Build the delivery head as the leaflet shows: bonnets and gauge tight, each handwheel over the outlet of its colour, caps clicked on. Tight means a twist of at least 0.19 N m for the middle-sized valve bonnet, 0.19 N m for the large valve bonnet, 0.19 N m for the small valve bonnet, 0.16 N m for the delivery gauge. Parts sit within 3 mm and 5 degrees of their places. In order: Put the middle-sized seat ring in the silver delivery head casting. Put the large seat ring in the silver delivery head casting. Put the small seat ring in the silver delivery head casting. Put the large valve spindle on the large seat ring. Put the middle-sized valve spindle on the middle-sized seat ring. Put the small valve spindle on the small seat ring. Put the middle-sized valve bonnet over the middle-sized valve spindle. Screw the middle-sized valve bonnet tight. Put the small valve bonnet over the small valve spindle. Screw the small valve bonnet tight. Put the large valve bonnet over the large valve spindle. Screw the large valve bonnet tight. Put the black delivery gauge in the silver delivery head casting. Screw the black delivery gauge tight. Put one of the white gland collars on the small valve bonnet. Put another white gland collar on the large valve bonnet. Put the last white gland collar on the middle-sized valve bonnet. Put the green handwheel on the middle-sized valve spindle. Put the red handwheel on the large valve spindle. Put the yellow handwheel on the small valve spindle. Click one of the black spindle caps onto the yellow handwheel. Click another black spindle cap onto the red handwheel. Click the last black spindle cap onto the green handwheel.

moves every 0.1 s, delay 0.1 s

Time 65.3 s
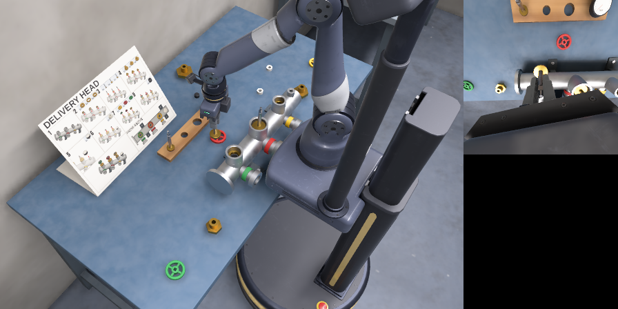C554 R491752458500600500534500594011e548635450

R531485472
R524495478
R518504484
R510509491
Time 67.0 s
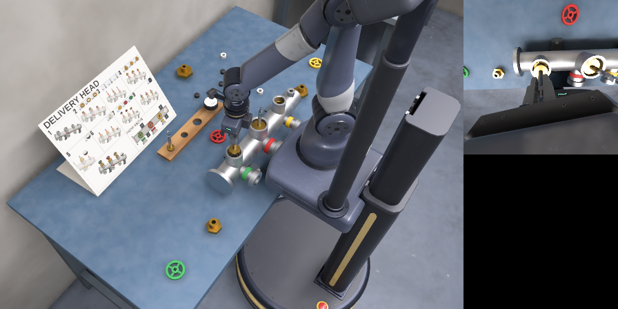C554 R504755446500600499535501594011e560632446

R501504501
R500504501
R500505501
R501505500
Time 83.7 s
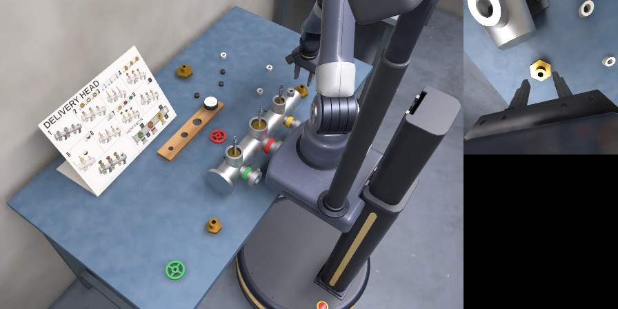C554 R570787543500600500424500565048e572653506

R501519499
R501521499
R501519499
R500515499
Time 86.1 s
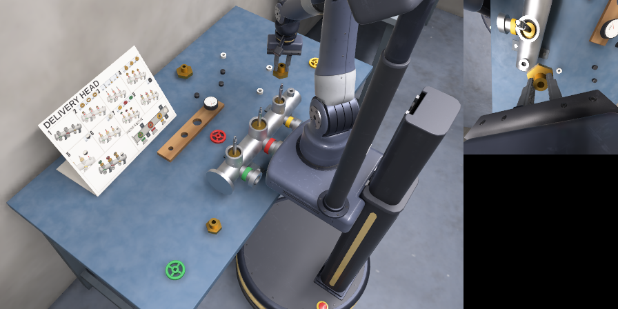C554 R543755524500600500400500501026e564635472

R461484464499476500500
R464485463499477501500
R467485461500477501500
R470485458500478501500
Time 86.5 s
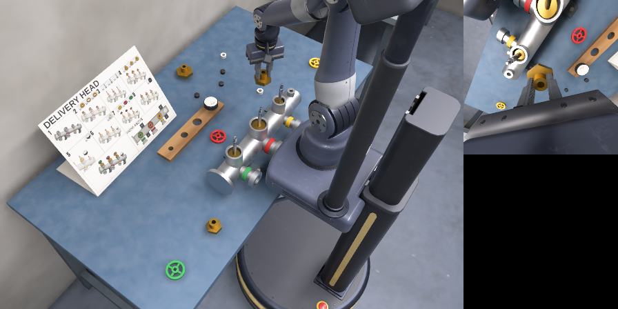C554 R526749508501600500406501466026e564633460

R473484455499478501500
R476484453499479500500
R479484452499479500500
R483485451499479501500
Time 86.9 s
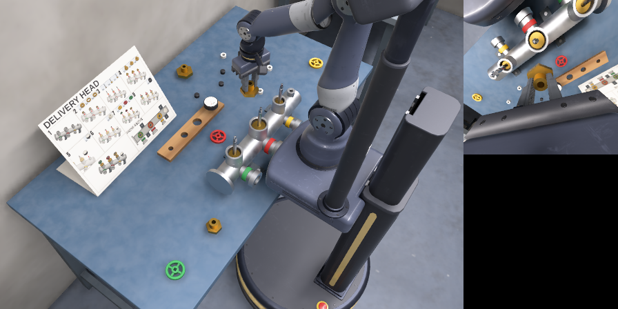C554 R515742488501600500422501438026e568631450

R485486450499479501500
R486487450500480500500
R486488449500481500500
R487491452499484501500
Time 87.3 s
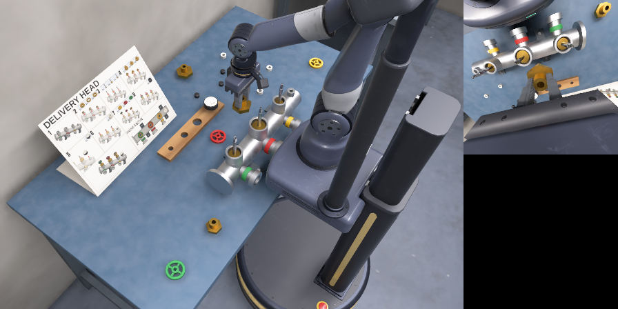C554 R509736465501600501445501417026e576631446

R489495457499487501500
R491503466499491500500
R493509475499494500500
R496512486499497500500
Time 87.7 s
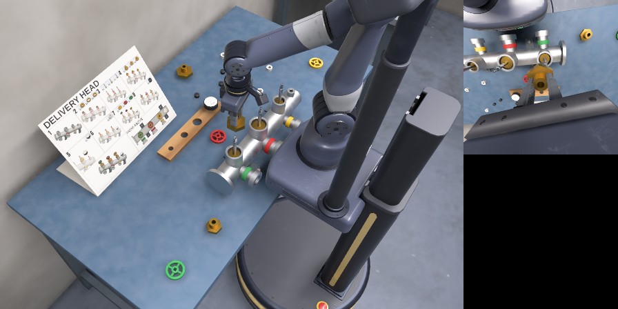C554 R505736448500600500460501408026e576631446

R499511496
R500507500
R500502501
hold
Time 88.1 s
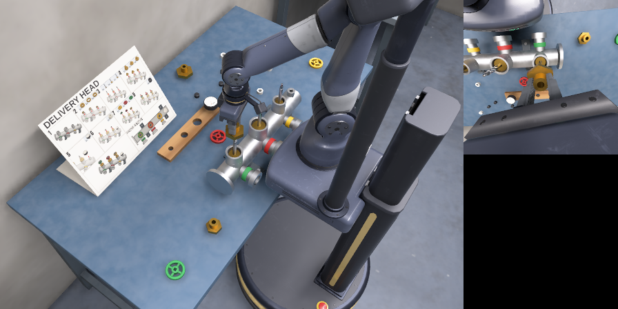C554 R504741446500600500462500408026e572631446

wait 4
R501499501
hold
hold
hold
R501499501500502500500
R502501500500505500500
R503503500500506500500
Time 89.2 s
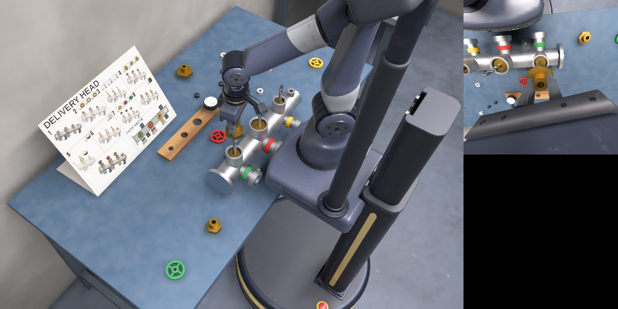C554 R504741446500600500459500409026e571631446

R502504500500504500500
R501504501
R501504501
R501504500
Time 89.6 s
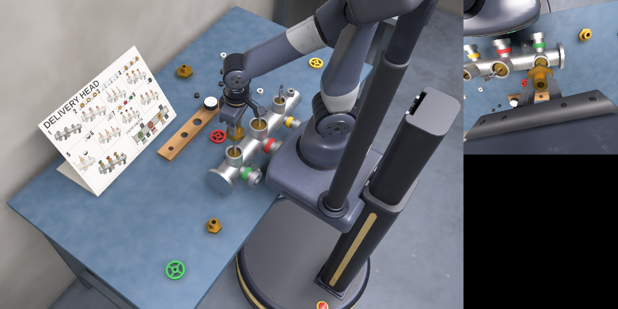C554 R505743446500600500455500411026e570631446

R501504500
R500504500
R501503501
R501503501
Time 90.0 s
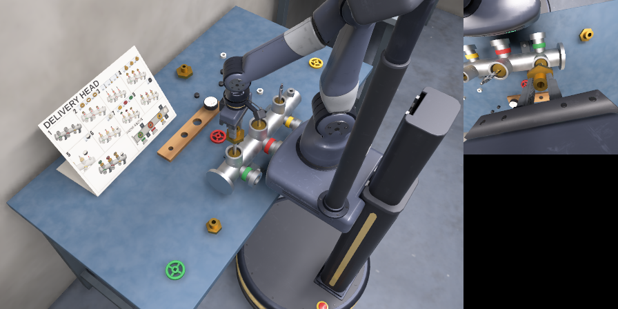C554 R505746446500600500455500411026e568631446

R501504501
R501504500
R501504500
R500503500
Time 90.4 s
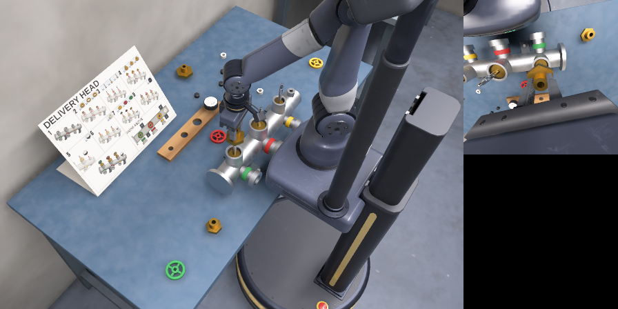C554 R505748446500600500455500411026e566631446

R500501501
hold
hold
R501507500
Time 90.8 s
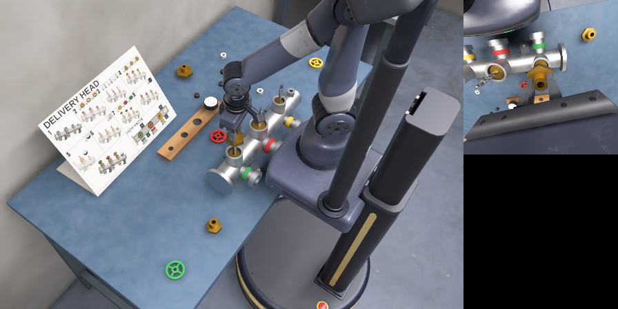C554 R505749446500600500455500411026e565632446

R501516500
R501521501
R501521501
R500519500
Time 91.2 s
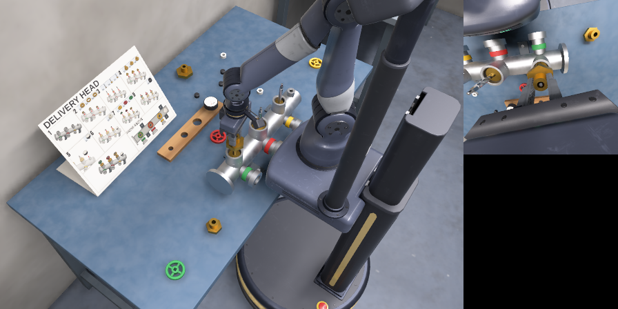C554 R505757446500600500455500411026e556633446

R501515500
R501509501
R501503501
hold
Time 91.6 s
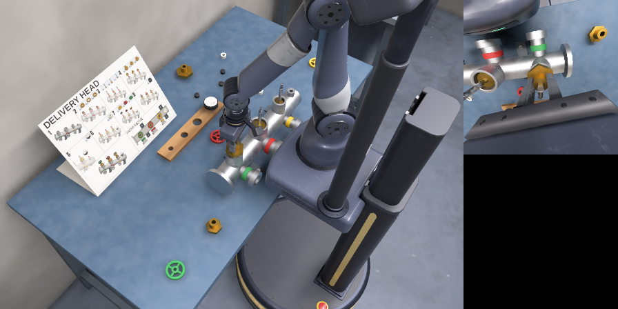C554 R504763446500600500455499411026e551634446

hold
R501499501500508500500
R501498501500518500500
R502498501500532500500
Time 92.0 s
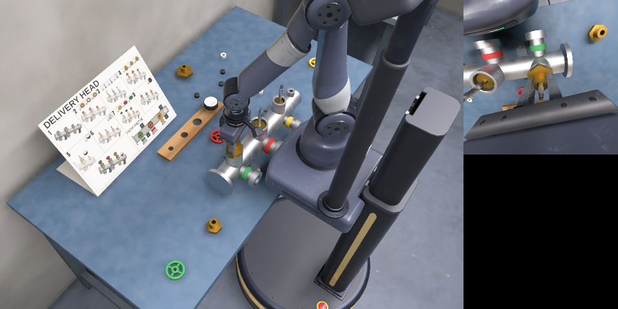C554 R504763446500600500451500413026e551634446

R502498500501545500500
R502498500501551500500
R502498500500552500500
R502498500500552500500
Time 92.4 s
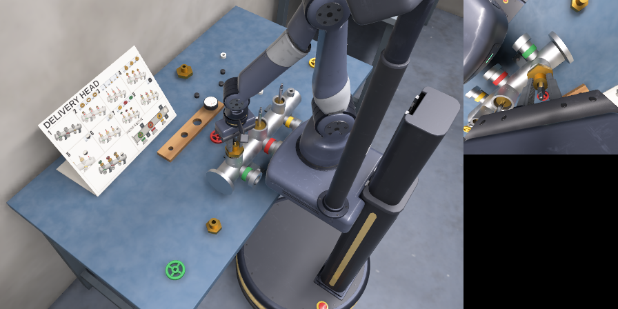C554 R504763446500600500410500456026e551634446

R502498500501553500500
R502498500501553500500
R502498500500553500500
R502498500500553500500
